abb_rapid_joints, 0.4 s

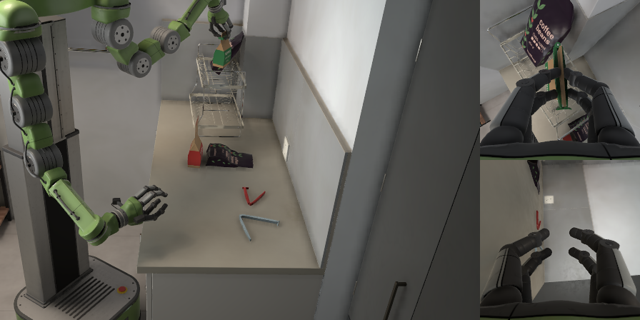R joints 12 8 -6 72 127 -108 -70, 479 -26 133, 24 97 4, 2 -5 100, 30, tips 18 -23 146, 18 23 147, -18 22 146, -18 -22 146. L joints 80 35 64 32 40 -124 147, 173 835 461, 2 52 -85, 100 7 7, 0, tips 19 10 147, 18 -5 148, -18 -10 140, -18 19 145. Torso joints 842. Base. Camera 1336 -1136 1086, -40 78 -49, 86 50 9
T_ROB_R: MoveAbsJ [12.4,7.6,-5.8,71.8,127.5,-108.4,-70.0], vmax, fine, tool0;
T_ROB_R: g_MoveTo 30.0;
T_ROB_R: Set_thumb [18.3,-23.3,146.5];
T_ROB_R: Set_index [18.4,22.7,146.5];
T_ROB_R: Set_middle [-18.4,22.2,146.2];
T_ROB_R: Set_ring [-18.4,-22.4,146.3];
T_ROB_L: MoveAbsJ [80.3,35.5,63.6,32.2,39.6,-124.3,146.5], vmax, fine, tool0;
T_ROB_L: g_MoveTo 0.0;
T_ROB_L: Set_thumb [18.8,9.7,146.6];
T_ROB_L: Set_index [18.4,-5.4,147.7];
T_ROB_L: Set_middle [-18.4,-9.9,139.8];
T_ROB_L: Set_ring [-18.4,18.7,145.1];
Set_torso [841.7];
Set_base [0.0,0.0,0.0];

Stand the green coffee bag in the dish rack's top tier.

T_ROB_R: MoveAbsJ [12.4,7.7,-5.9,71.6,127.5,-108.5,-70.1], vmax, fine, tool0;
T_ROB_R: g_MoveTo 30.3;
T_ROB_R: Set_thumb [18.3,-23.6,146.3];
T_ROB_R: Set_index [18.4,23.6,146.4];
T_ROB_R: Set_middle [-18.4,22.2,146.3];
T_ROB_R: Set_ring [-18.4,-22.9,145.9];
T_ROB_L: MoveAbsJ [84.0,30.3,60.3,36.3,39.1,-115.5,138.8], vmax, fine, tool0;
T_ROB_L: Set_thumb [19.0,2.9,143.5];
T_ROB_L: Set_index [18.4,2.6,144.7];
T_ROB_L: Set_middle [-18.4,2.3,133.5];
T_ROB_L: Set_ring [-18.4,6.3,140.2];
